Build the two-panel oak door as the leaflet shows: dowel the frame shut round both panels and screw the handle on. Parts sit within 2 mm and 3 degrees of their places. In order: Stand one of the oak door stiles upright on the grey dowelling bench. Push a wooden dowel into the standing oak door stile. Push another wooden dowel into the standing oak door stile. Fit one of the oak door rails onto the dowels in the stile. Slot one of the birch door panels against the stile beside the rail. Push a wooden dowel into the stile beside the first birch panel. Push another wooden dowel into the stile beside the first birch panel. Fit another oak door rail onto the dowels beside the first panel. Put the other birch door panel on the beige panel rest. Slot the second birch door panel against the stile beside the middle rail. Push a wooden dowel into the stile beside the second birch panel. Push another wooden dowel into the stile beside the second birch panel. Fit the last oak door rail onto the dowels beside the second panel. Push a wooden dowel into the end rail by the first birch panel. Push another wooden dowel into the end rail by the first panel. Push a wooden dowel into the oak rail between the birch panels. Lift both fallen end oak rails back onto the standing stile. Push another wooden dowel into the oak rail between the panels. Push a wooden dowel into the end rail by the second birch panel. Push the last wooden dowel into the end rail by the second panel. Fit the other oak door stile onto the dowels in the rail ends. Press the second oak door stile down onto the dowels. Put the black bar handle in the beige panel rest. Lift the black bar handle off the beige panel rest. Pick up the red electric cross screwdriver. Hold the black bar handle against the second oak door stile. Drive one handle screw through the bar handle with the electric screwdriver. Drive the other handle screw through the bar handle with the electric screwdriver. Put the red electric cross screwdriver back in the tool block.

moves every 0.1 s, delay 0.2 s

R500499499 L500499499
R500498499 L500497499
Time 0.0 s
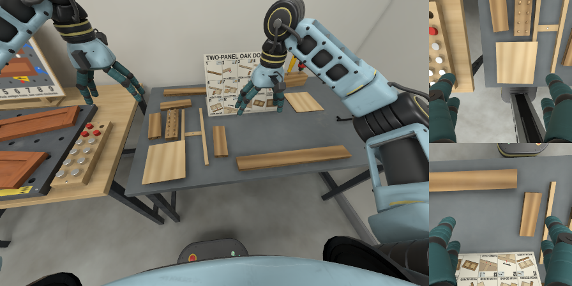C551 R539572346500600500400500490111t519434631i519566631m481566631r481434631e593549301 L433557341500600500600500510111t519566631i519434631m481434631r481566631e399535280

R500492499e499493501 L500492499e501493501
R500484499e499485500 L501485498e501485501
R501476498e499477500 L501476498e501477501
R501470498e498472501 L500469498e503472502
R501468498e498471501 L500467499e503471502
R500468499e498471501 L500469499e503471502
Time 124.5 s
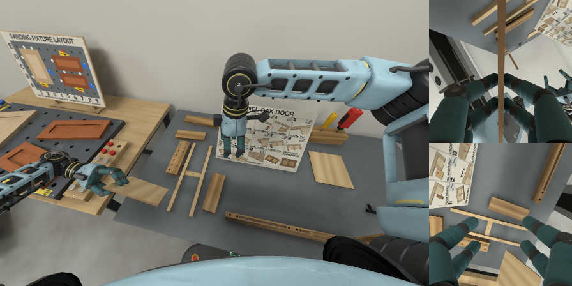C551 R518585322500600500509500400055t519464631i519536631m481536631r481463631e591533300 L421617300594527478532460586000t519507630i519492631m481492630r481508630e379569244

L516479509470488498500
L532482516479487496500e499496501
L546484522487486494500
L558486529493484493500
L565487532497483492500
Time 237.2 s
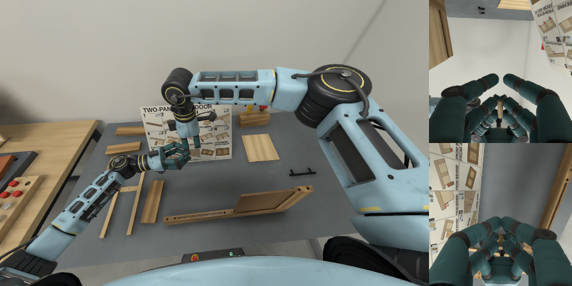C551 R482599328499600503527503404000t519494631i519507631m481510632r481490631e557539308 L476611327596500526474500596009t519513630i519488630m481487631r481513631e399602240

Lm500498500
hold
Li500499500
hold
L499502498
L496508497
L486511495
L473511491
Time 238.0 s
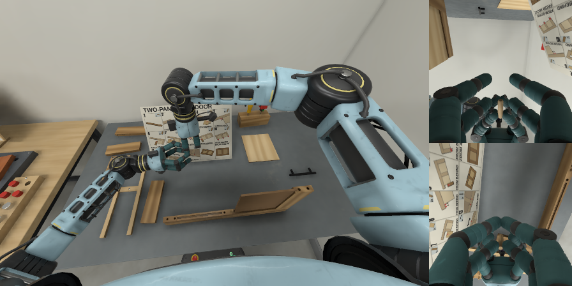C551 R482599328499600503527503404000t519494631i519507631m481510632r481490631e557539308 L476611327596500526474500596021t519519631i519481631m481481631r481519631e399602240

L461509488
L455508486
L462505488
L477502492
Ri500497498
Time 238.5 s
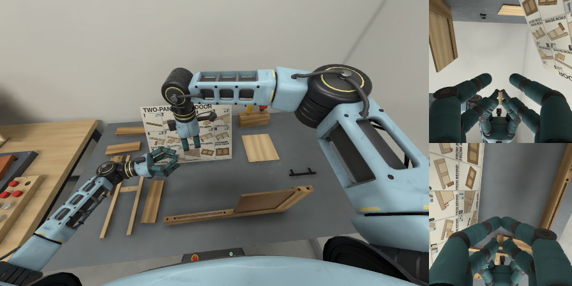C551 R482599328499600503527503404000t519494631i519507631m481510632r481490631e557539308 L462616323596500527473500596021t519519631i519481631m481481631r481519631e396600235

hold
hold
hold
hold
R506504493500486500500 L493493497503505511500
R510508486500472500500 L486486495505510522500
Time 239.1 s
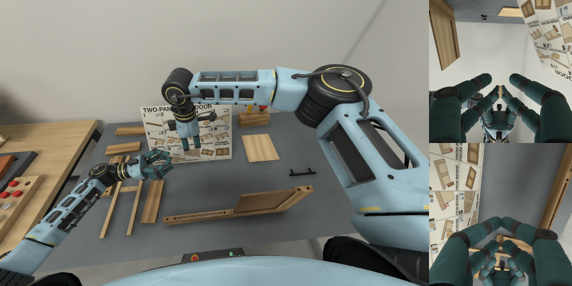C551 R482599329499600503527503404000t519494631i519508630m481510632r481490631e557539308 L458616322596500526474500596021t519519631i519481631m481481631r481519631e394599233

R514511482500462500500 L480480493507515531500
R515512480500459500500i500496499 L478478492507516534500
R515512480500458499500 L478478491507516534500
R514513480499458499500 L478478491507516534500
R514512480499458499500 L479478491507516534500
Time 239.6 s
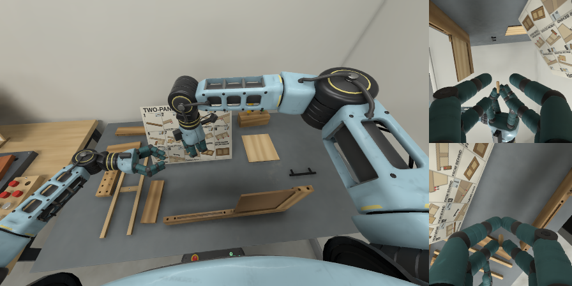C551 R486602324499600503560503420000t519495631i519508630m481510632r481490631e562541309 L453612320595527514489488599021t519519631i519481631m481481631r481519631e386588237

R514512480499458499500 L479478492507516534500
R514512480500458499500 L479478492507516534500
R514513480500458500500 L480478491507516534500
R514513480500458500500 L480478491507516534500
R514513480499458499500 L480479491507516534500
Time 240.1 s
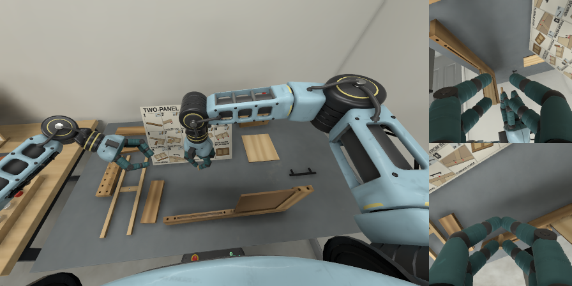C551 R491608316499600501595502469000t519494631i519508630m481510632r481490631e568544309 L443604316573569499520480596021t519519631i519481631m481481631r481519631e381574244

R514512480499458499500 L481479491507516535500
R514512480500458499500e509503499 L481480491507516535500e504485523
R514512480500458500500e510502498 L482479491507516534500e501479518
R515512480500458499500 L483481490506515532500e500475515
R514512480500458499500 L488486492504511523500e500482510
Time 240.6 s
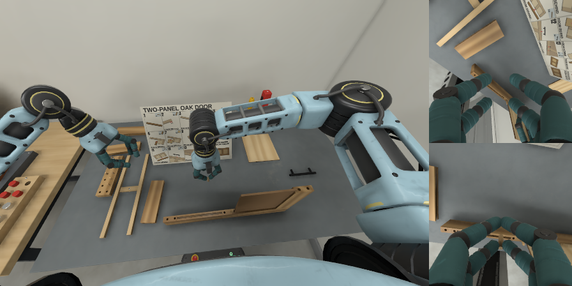C551 R497613307499600500595501530000t519494631i519508630m481510632r481490631e573547308 L433596313530595496550487586021t519519631i519481631m481481631r481519631e381568252

R514512480500458499500 Le501490507
R513512480500458500500
R514513480500458500500
R514513480500458500500
R514513480500458499500
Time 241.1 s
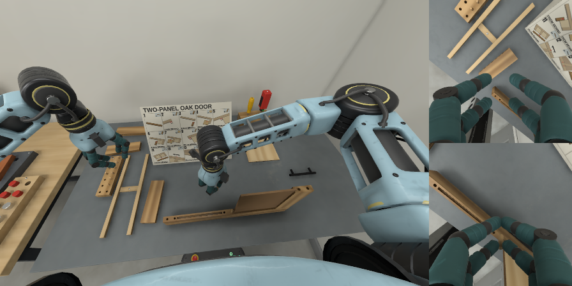C551 R502619299500600500560500580000t519494631i519508630m481510632r481490631e576548308 L427591311500600500563500577021t519519631i519481631m481481631r481519631e380561255

R514512480500458499500
R513511481500460499500
R510508486500472500500
R505504492500485500500
hold
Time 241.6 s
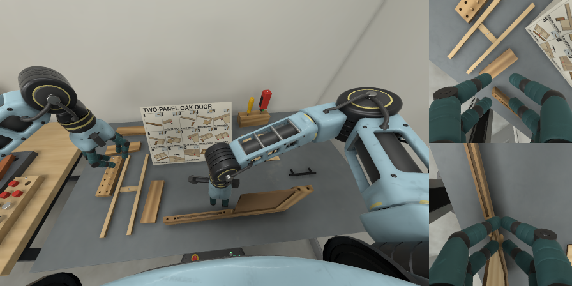C551 R508625291500600501497499600000t519494631i519508630m481510632r481490631e580549307 L427591311500600500564500577021t519519631i519481631m481481631r481519631e381561255

R501500499
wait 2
L501499499
R501502498
R500512493499500499500
R499524487498501498500
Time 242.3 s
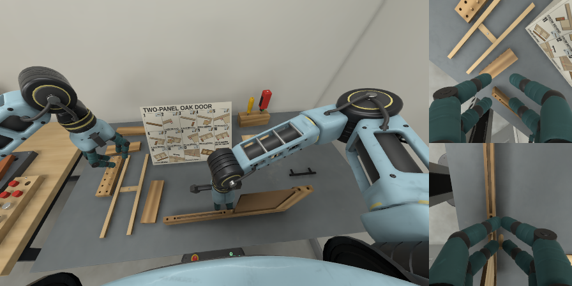C551 R509625289500600501489499599000t519494631i519508630m481510632r481490631e580550307 L427591311500600500564500577021t519519631i519481631m481481631r481519631e381561255

R499532485497501498500
R499533486i500497499
R500531489498500499500e489516501
R501527493e492511501
R501518496e496509500
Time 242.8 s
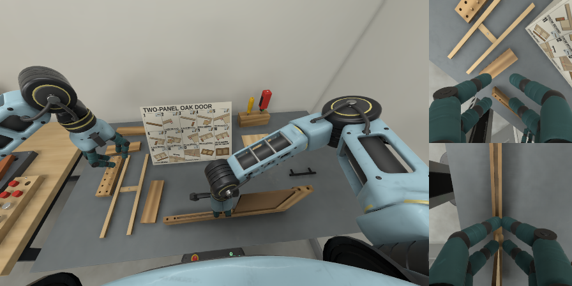C551 R508636285503600498490502599000t519494631i519508631m481510632r481490631e575557308 L427591311500600500564500577021t519519631i519481631m481481631r481519631e381561255

Re498504500
hold
hold
hold
R501501499
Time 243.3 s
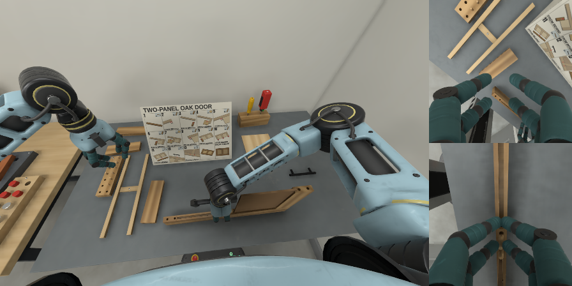C551 R508642284503600497490503599000t519494631i519508631m481510632r481490631e574559308 L427591311500600500564500577021t519519631i519481631m481481631r481519631e381561255

R500502499
R500505499i500496498
R500508499
R501507499
hold
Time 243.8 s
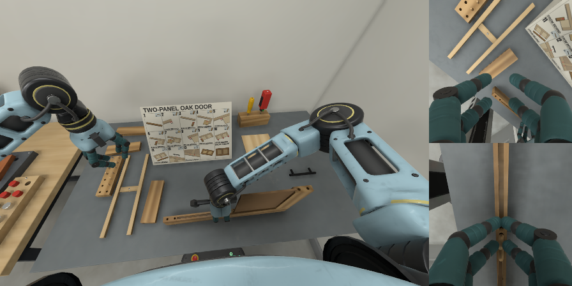C551 R508643284503600497490503599000t519494631i519508630m481510632r481490631e573559308 L427591311500600500564500577021t519519631i519481631m481481631r481519631e381561255

Ri500496499
Ri500497499
hold
hold
hold
Rt500500499i500498499m500494498r500506498 L503511497500486501500t500512500i500488500m500489500r500511500e499497498
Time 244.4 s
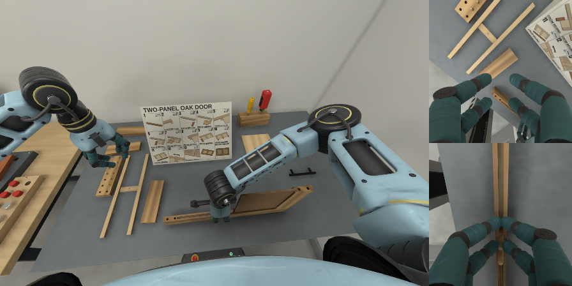C551 R508644284503600497490503599000t519494631i519508631m481510632r481490631e573560308 L427591311500600500564500577021t519519631i519481631m481481631r481519631e381561255

Rt500496500i500502500m500498499r500501499 L505522495500472501500t500524500i500476500m500477500r500523500e496498492
Rt500492500i500506500m500504499r500496499 L506531493500461500500t500527500i500473500m500473500r500527500
R502500499t500491501i500508501m500505500r500494500 L507533492500458500500
R502493499m500505500 L507534492500458500500
R501487499m500503500 L507534492500458500500
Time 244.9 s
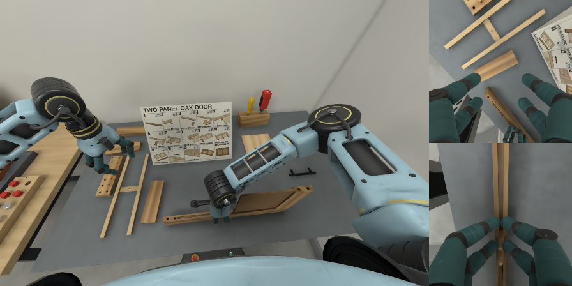C551 R508645284503600497490503599002t519491631i519509631m481511632r481489631e573560308 L428597310500600500542500591061t519540632i519462632m481463632r481537631e380561253

R501488499t500499500 L506534493501457500500
L506534492501457500500
L506534493501457500500
L507534492500457500500
L507534493500457500500
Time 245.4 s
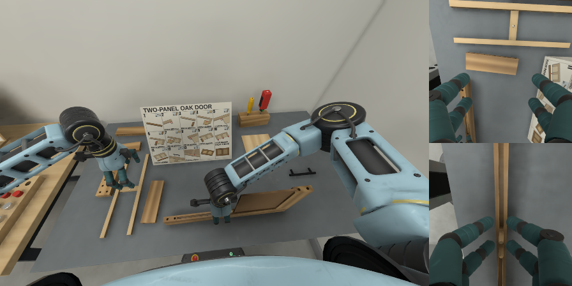C551 R508641284503600497490503599015t519484631i519515631m481515631r481484631e574558308 L430612307500600500481500598079t519548632i519452631m481452631r481548631e379564250

L507534492500458500500
L506534492500458500500
L506534492501458500500
L506534493501457500500
L506534493501457500500
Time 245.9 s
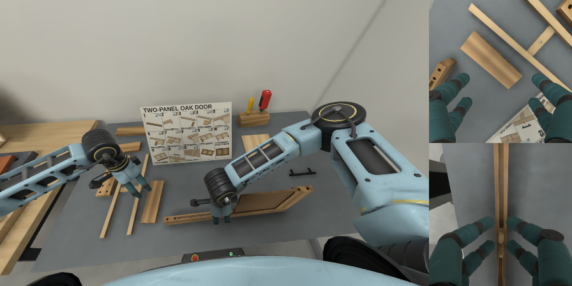C551 R508641284503600497490503599015t519484631i519515631m481516631r481484631e574558308 L432627304500600499427500568079t519548632i519452631m481452631r481548631e380569249

L506534493500457500500
L506532493500460500500
L505522494501471500500
L503511496
L502503498
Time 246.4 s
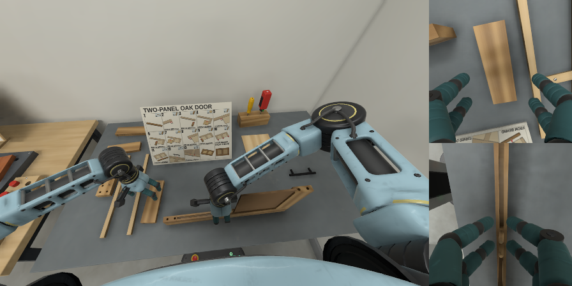C551 R508641284503600497490503599015t519484631i519515631m481516631r481484631e574558308 L434642302500600499401500513079t519548631i519452631m481452631r481548631e382575248

hold
hold
L501519499
L500538499499500499500
L500549499
